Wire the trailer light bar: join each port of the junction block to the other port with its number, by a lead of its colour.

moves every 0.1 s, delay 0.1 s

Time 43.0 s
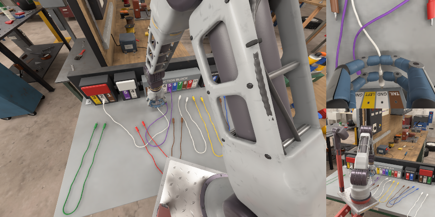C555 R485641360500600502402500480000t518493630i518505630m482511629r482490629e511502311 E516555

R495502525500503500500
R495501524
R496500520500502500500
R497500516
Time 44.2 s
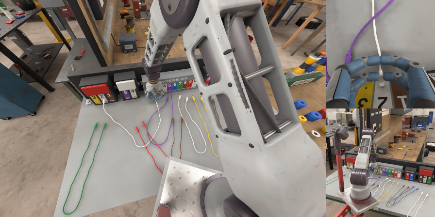C555 R482642374500600502401500484000t518493630i518505630m482511629r482490629e510509317 E516555

hold
hold
hold
R499500504
R499500507
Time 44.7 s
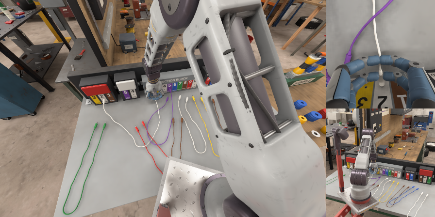C555 R482641374500600502401500484000t518493630i518505630m482511629r482490629e510509317 E516555

R498500508
R498499509t500518486
R497498510
R498498511r500526481
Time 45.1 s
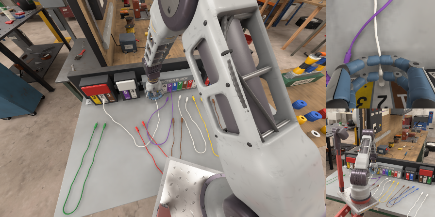C555 R482642376500600502401501484000t518493630i518505630m482511629r482490629e510510318 E516555

hold
R498499507
Rm500474482
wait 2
R499499505
R499499502
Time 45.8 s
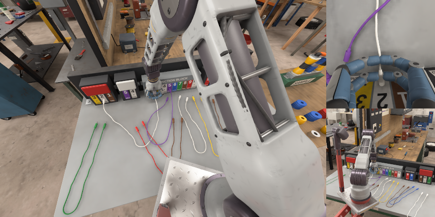C555 R482642377500600502401501484000t518493630i518504630m482511629r482490629e510511318 E516555

R500499500
R500500499m500474481
R500500499
R500500499500500500500
hold
